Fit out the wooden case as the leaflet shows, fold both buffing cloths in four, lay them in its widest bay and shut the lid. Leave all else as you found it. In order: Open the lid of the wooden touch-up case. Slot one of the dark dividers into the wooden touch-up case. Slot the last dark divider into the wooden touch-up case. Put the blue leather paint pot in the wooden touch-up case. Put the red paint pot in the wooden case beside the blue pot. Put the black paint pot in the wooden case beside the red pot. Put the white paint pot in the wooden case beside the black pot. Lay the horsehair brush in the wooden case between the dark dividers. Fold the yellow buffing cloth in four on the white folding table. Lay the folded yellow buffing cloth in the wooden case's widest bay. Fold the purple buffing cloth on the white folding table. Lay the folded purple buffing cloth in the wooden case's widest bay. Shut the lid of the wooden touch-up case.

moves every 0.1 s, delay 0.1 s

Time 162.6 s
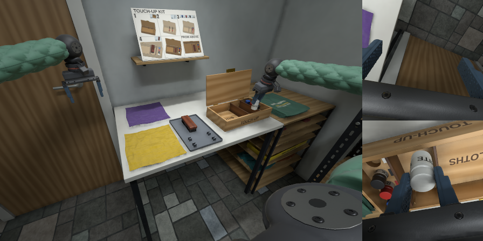C532 R612597447491598518410500456033e668538320 L391573405500600500418500442110e354534284 E465532

hold
hold
R506497502
R513496508
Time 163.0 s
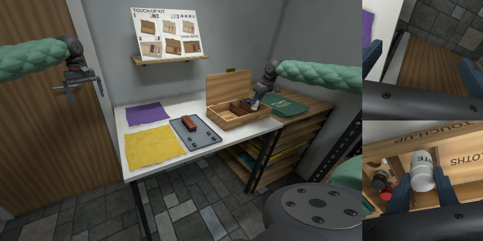C533 R613598447490598518410499456033e667538320 L392573404500600500418500442110e354534283 E465532

R521497513
R527498517
R530498519
R529497518
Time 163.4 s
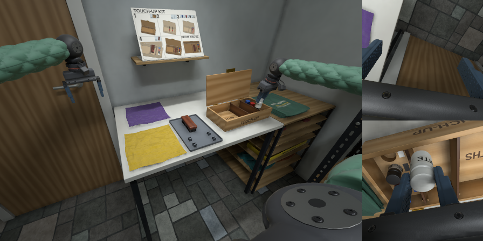C533 R622598454490598518410499456033e667539322 L392573405500600500418500442110e354534284 E465532

R528497518501500499500
R528499517
R522509513
R514520508
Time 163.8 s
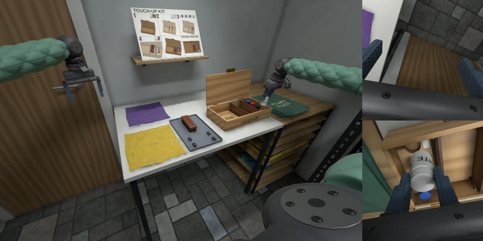C533 R635600462490598518410499456033e664543327 L391573404500600500418500442110e354534283 E465532

R507525503
R502523500
R500518499
R500512498
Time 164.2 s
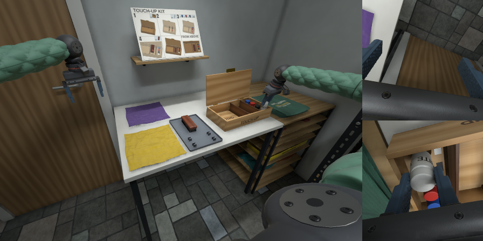C533 R637610464491598518410500456033e664543328 L391573404500600500418500442110e354534283 E465532

R500504498
hold
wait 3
R499498499
R498497499
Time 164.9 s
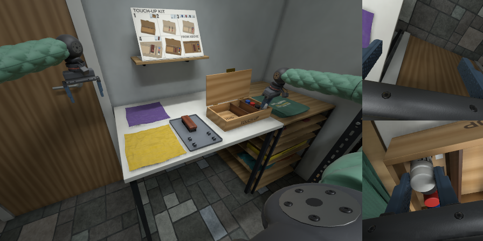C533 R637612464491598518410500456033e664544328 L391573404500600500418500442110e354534283 E465532

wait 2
R500498498
hold
R500499499
R499501500501501500500
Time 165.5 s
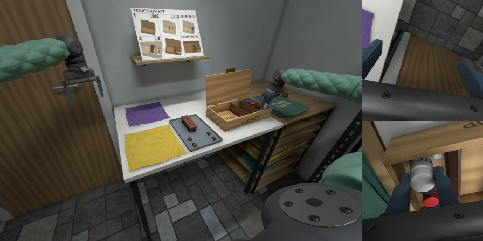C533 R637612464491598518410500456033e664544328 L391573404500600500418500442110e354534283 E465532

R499503500
R500503499
R500503498
R499503498
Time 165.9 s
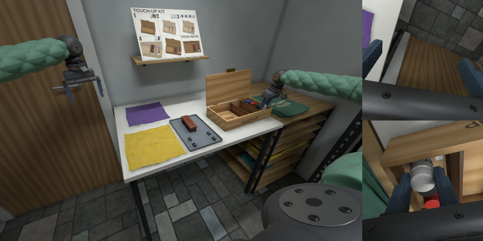C533 R637614464491598519410500457033e664544328 L391573404500600500418500442110e354534283 E465532

R499503499
R500503499
R500504498
R500504498
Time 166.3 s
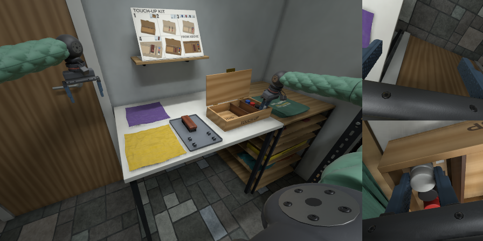C533 R636617464491598519410500457033e663544329 L391573404500600500418500442110e354534283 E465532

R500503499
R500503499
R500503499
R500503498
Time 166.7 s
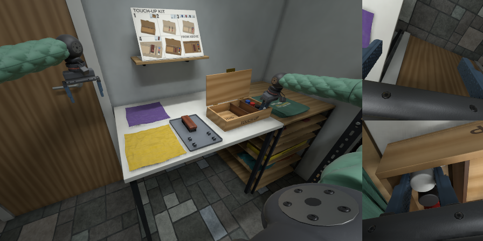C533 R636619464491598519410500457033e663544329 L391573404500600500418500442110e354534283 E465532

R500501498
R500498498
R499498499
hold
hold
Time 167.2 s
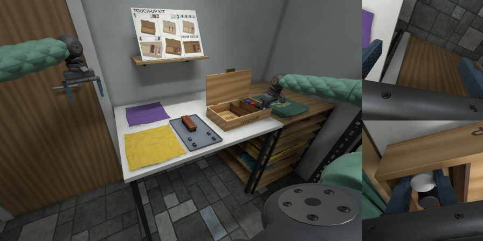C533 R636620464491598519410500457033e663545329 L392573405500600500418500442110e354534284 E465532

hold
hold
R500498498500500500510
R500498498500500500507
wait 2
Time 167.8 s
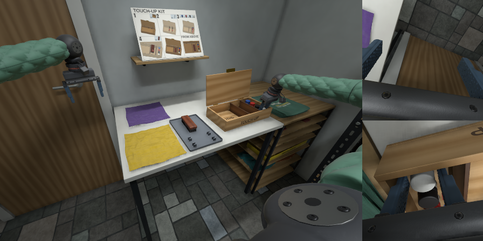C533 R636620464491598519410500457043e663544329 L391573404500600500418500442110e354534283 E465532

hold
R500490499
R500479499
R497465498
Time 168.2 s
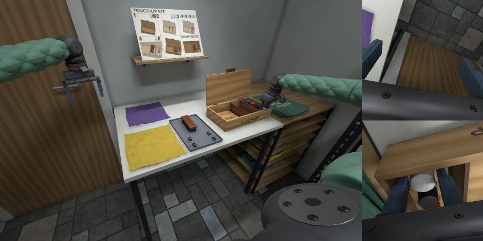C533 R636618464491598519410500457040e663544328 L391573404500600500418500442110e354534283 E465532

R493456496500500500505
R482460492499500499500
R467474487498501499509
R456486484497501499500
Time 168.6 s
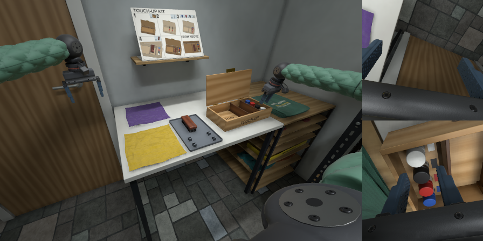C533 R633604462491598518410500457040e664543327 L391573404500600500418500442110e354534283 E465532

R454493482497500499504
R453497481497500499500
R452497480497501499504
R453497481497501499500
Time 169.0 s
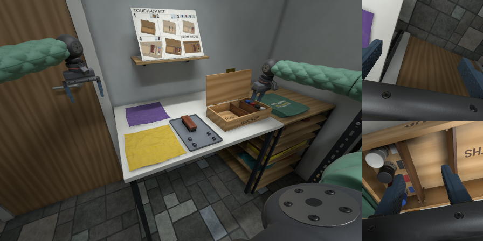C533 R611600454494599514409500458057e663543329 L392573404500600500418500442110e354534283 E465532

R453497482497500499504
R453497482497500499500
R453497482497501499505
R452497481497501499500
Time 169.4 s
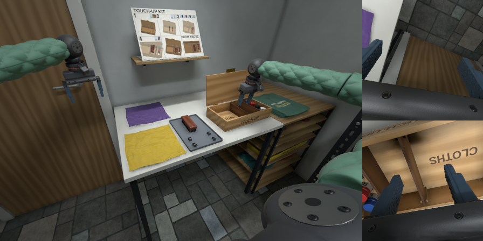C533 R593600448496599510409500458061e661546333 L392573404500600500418500442110e354534284 E465532

R454496482
R452498484498500499500
R451500488497500499500
R449502491497501500500
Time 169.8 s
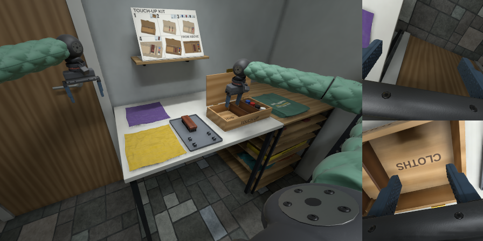C533 R570599440498600506409501459066e654556344 L392573404500600500418500442110e354534284 E465532

R450502493498501500504
R449503493e468532534
R451503494499500499505e465528534
R451502494498500499500
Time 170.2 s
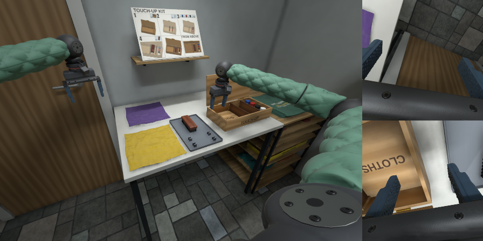C533 R551601438498600504408500460070e646565353 L392573404500600500418500442110e354533283 E465532

R449502494
R451504494498501500500
R452506493498501499500
R456511493
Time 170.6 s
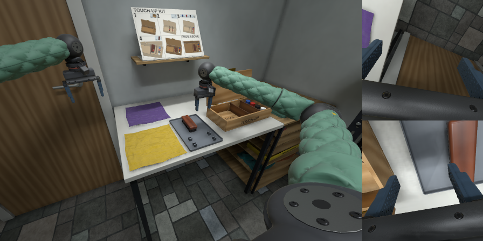C533 R527604435500600500408500461071e628577368 L392573404500600500418500442110e355533283 E465532

R466516494
R476517494
R484516495
R492510497
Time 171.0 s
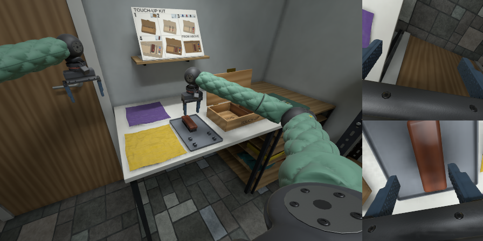C533 R514610433501600500408500461071e621582371 L392573404500600500418500442110e355533283 E465532

hold
R499498498
hold
hold
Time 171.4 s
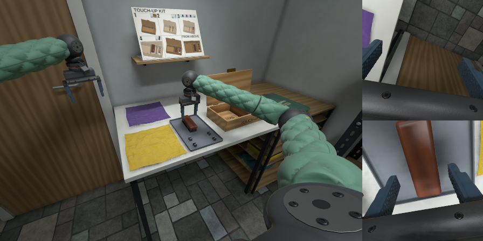C533 R512613433500600500408500461071e620584372 L392573404500600500418500442110e355533283 E465532

hold
hold
R501498499
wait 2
R500500499500500500497
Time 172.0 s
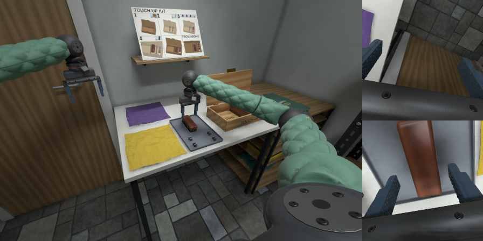C533 R513613433500600500408500461071e620584372 L392573404500600500418500442110e355533283 E465532

R500507499500500500497
R499515499
R499519498
R500520498500500501496
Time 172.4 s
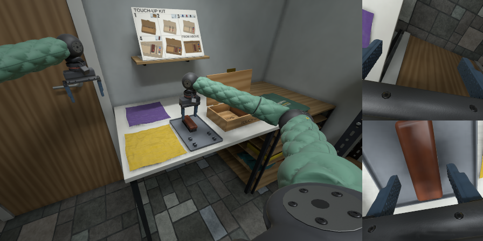C533 R512617433500600500408500461068e620585372 L392573404500600500418500442110e355533283 E465532

R500517499
R500513499
R500507498
hold
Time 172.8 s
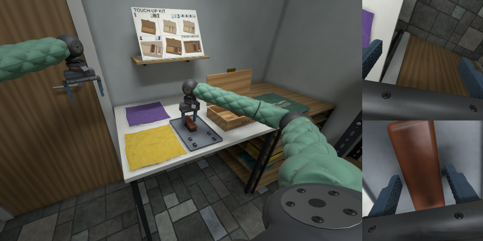C533 R512625433500600499408499461064e621587370 L392573404500600500418500442110e355533283 E465532

hold
R500497499500500500493
hold
R499498499501500500493
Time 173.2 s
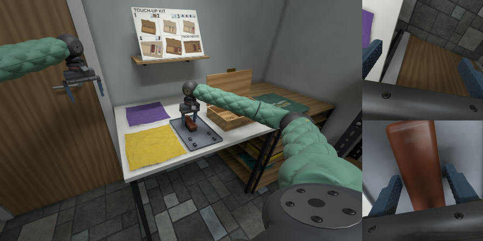C533 R513625433500600499408499461057e622587370 L392573404500600500418500442110e355533283 E465532

hold
R500498499500500500493
hold
hold
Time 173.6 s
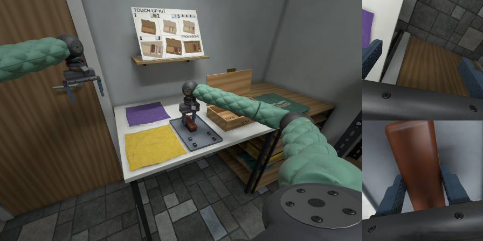C533 R512625433500600500408500461050e621587370 L392573404500600500418500442110e355533283 E465532

hold
R500488498500500500493e494499504
R500476498e492496506
R500463499e491494507
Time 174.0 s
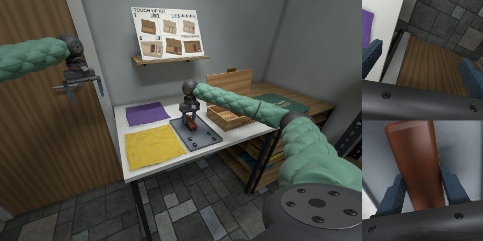C533 R512623433499600500408499461050e621586370 L392573404500600500418500442110e355533283 E465532

R500456499e490494508
R505454499
R512458500
R525469502500499500500
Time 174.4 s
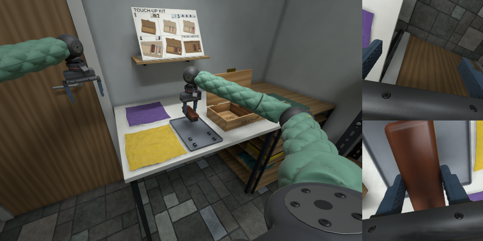C533 R514606433499600500408499461050e621582372 L392573404500600500418500442110e355533283 E465532

R537483504
R544491505500498499500
R546494505
R545495504500498500500
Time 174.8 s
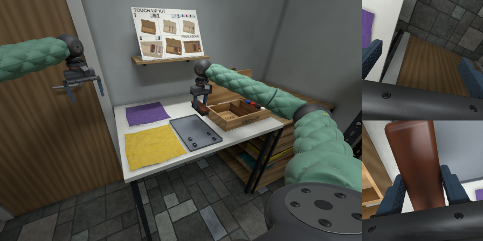C533 R532599435500600500409500459050e632574365 L392573404500600500418500442110e355533283 E465532

R544495505
R544495506501499499500
R543495508501499499500
R542496512
